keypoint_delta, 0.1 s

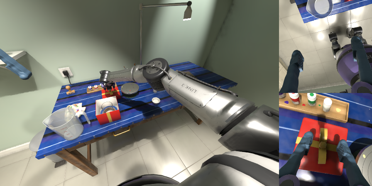R -239 434 596, -24 76 61, 93 0 36, 52. L -346 114 192, 0 100 0, 92 0 39, 100. Camera 521, 0 64 77, 100 0 0

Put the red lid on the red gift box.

R500501500500499500500499500 L500500500
